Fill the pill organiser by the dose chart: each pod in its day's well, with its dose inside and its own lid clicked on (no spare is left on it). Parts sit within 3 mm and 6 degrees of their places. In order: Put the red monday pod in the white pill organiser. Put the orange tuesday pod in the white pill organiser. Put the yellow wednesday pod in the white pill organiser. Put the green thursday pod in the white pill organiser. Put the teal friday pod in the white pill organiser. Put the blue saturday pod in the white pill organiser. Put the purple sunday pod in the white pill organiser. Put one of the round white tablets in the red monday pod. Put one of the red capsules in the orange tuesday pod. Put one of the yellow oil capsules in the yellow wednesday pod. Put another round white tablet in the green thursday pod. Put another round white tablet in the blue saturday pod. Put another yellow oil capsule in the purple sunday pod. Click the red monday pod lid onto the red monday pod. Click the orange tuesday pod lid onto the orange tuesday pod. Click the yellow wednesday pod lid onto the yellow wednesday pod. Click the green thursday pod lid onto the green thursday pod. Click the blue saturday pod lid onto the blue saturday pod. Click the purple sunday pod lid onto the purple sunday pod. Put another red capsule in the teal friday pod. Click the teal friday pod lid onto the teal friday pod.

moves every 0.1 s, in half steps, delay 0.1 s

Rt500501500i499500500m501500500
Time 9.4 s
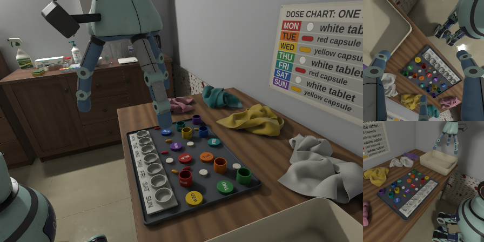C529 R480528321500600499444500583142t500418647i571541647m429541647e396449337

R502506506t500512500i490494500m510494500
R507518514
R512534525t500510499i491495499m509495499
R517546537t500507499i491495499m509495499
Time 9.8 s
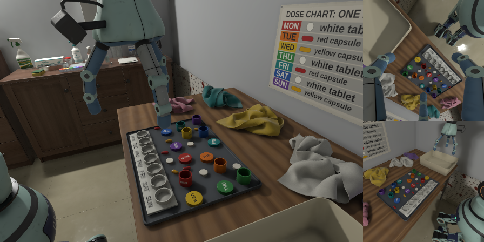C529 R481531323500600499444500583125t500429647i561535647m439535647e397449337

R519556545t500506500i490495500m510495500
R520562547t500505500i490494500m510494500
R521564546t500506500i489494500m511494500
R521566546t500507500i490494500m510494500
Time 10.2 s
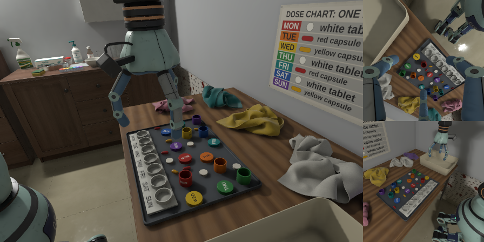C529 R486544332499600499444500583103t500437647i550529647m450529647e404449336

R521566546t500508500i490494500m510494500
R520568544t500509500i490494500m510494500
R519570543t500509500i490494500m510494500
R518570541t500509500i490494500m510494500
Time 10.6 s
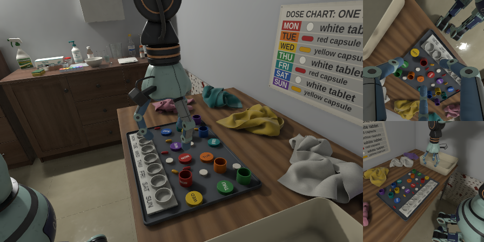C529 R490559342499600499443500582077t500447646i538522647m462522647e414452338

R517572539t500511500i495497500m505497500
R516572538t500512500i496497500m504497500
R514574532t500512500i496498500m504498500
R512576525502500499500t500502500i495497499m505497499
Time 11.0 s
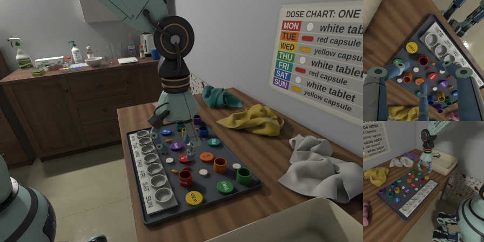C529 R494575351499600499443500582057t500461647i530517647m470517647e426457341

R507572517t500511497i483490494m518490494
R504560509t500504499i495497499m505497499
R501542502t500513497i488493496m512493496
R500528500t500499502i508505503m491505503
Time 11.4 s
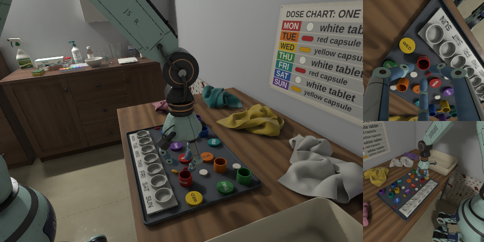C529 R496590354499600500444500583034t500470645i520511644m481511644e436463344

R500516500t500497502
hold
hold
hold
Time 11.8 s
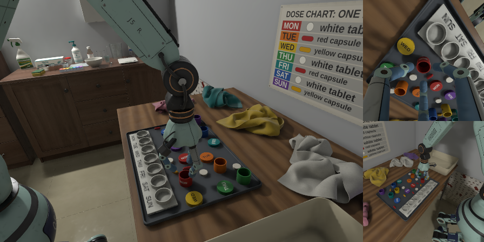C529 R496592354500600500443500583046t500468647i526515646m473515646e438465345

R500502500
R500516500
R500528500
R500530500
R500526500
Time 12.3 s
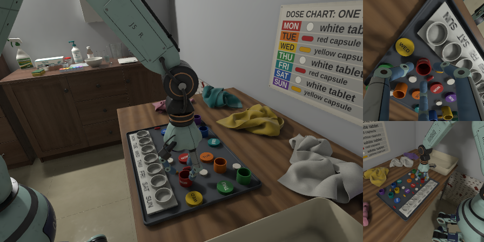C529 R496596354500600500443500583047t500468647i527516647m472516647e440467345

R500520500
R500514500
hold
hold
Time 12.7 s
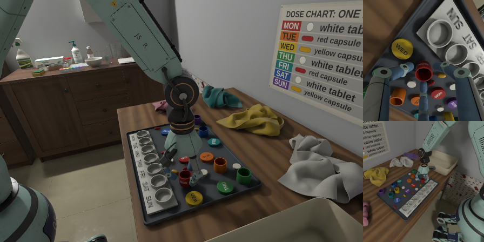C529 R496600354500600500443500583047t500468647i527516647m472516647e443469346

hold
Rt500505500i496498500m504498500
hold
Rt500505500i496497500m504498500
Rt500505500i496497500m504497500
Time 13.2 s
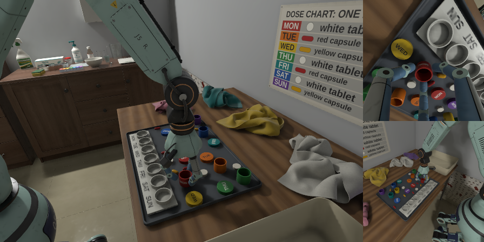C529 R496600354500600500443500582040t500473647i524514647m475514647e443469346

Rt500505500i496497500m504497500
Rt500505500i496498500m504497500
Rt500503498i496498498m504498498
Rt500506497i491495496m509495496
Rt500510496i487493494m513493494
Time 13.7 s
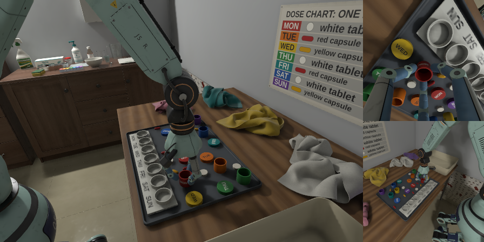C529 R496600354500600500443500582034t500476647i522513647m477513647e443469346

Rt500510496
hold
hold
R500482500
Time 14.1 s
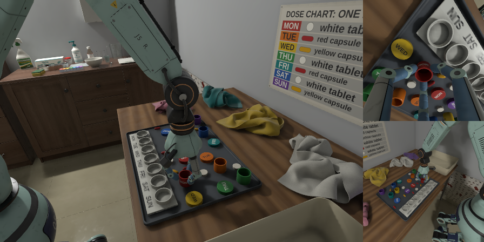C529 R496600354500600500443500582032t500477646i521512646m478513646e443469346

R496462505
R482456527
R465458552
R450470572
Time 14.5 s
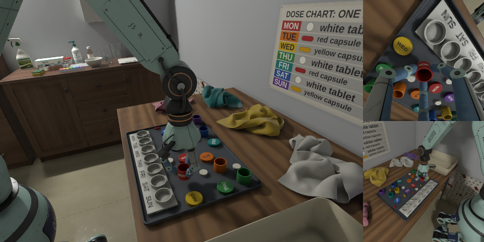C529 R494594356500600500444500583032t500477646i521512646m478513646e438465346

R443482584
R438490590
R438494590
R438496590
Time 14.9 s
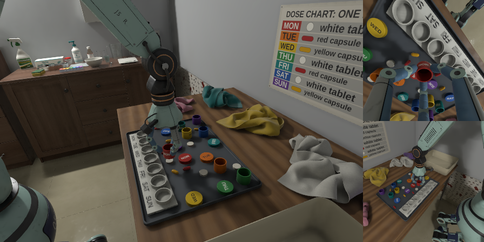C529 R483589374501600499444501583032t500477646i521512646m478513646e430461351

R439498592
R439500592
R438500590502500503500
R439502589
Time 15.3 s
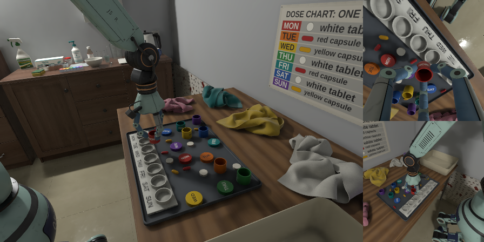C529 R469588394501600499444501583032t500477646i521512646m478513646e425461357

R438506587
R452512571
R465516552
R481520529
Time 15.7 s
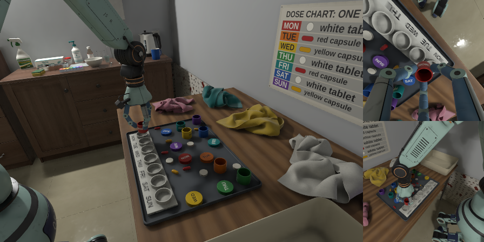C529 R457590412500600499444500583032t500477646i521512646m478513646e422463365

R494520509
R500512500
hold
hold
